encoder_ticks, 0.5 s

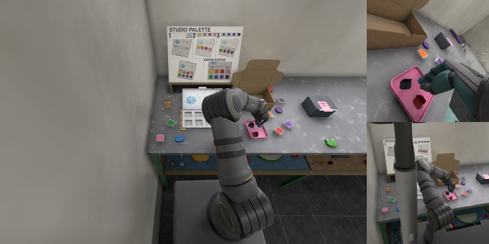R joints -18 56 -53 101 30 19 36, 483 -261 61, 0 1 -100, 29 -96 -1, 0, tips 13 33 104, 18 43 105, 4 43 105. Torso joints 589. Base. Head -1 54. Camera 13 156 731, 59 -1 -81, -2 -100 0
1839,2684,1445,3199,2388,2268,2452,0,13,33,104,18,43,105,4,43,105,589,0,0,2048,2032,2662

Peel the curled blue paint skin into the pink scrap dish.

1887,2680,1486,3209,2389,2215,2410,0,14,39,102,18,39,103,4,41,104,589,0,0,2048,2031,2662
